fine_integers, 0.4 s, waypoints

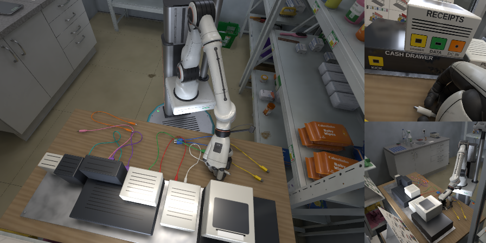R 652 36 -2, 27 28 -92, 72 -69 0, 9, tips 25 45 154, 25 89 156, 9 62 106, -14 57 94, -30 55 84. Base. Camera 866 -269 810, -54 18 -82, 23 97 5
65151,3592,-230,-27025,-11471,-5475,920,2476,4478,15420,2494,8868,15617,896,6187,10561,-1411,5701,9370,-3049,5542,8447,0,0,0

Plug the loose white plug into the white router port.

65122,3569,-358,-27115,-11455,-5316,231,2468,4890,15435,2596,8279,15648,891,6188,10573,-1418,5731,9432,-3009,5574,8514,-8,-12,-3
